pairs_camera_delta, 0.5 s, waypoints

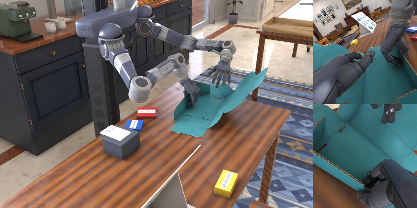R 173 -13 1719, -16 82 54, 90 35 -27, 0, tips 16 36 123, 21 49 124, 4 50 124, -12 49 121, -27 87 110. L 316 -110 1746, -29 94 19, 15 -15 98, 17, tips 68 -87 87, 31 -123 114, 5 -116 127, -22 -141 102, -48 -119 88. Base. Camera 1596, -3 -88 -48

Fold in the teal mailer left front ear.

R: position x=-1 y=+5 z=+2 rotation rx=-0.1 ry=-0.1 rz=+0.3 thumb thumb_x=+4 thumb_y=+27 thumb_z=-12 index index_x=-2 index_y=-14 index_z=-7 middle middle_x=+0 middle_y=-2 middle_z=-1 ring ring_x=+0 ring_y=-3 ring_z=-1 little little_x=+0 little_y=+2 little_z=+0 | L: position x=-3 y=+12 z=-12 rotation rx=-0.1 ry=-0.9 rz=+1.6 grip=-17 thumb thumb_x=+0 thumb_y=+0 thumb_z=+0 index index_x=-3 index_y=+23 index_z=+8 middle middle_x=+0 middle_y=+24 middle_z=+3 ring ring_x=-1 ring_y=-6 ring_z=-7 little little_x=-1 little_y=-4 little_z=-5 | base forward=+0 left=+0 turn_left=+0.0
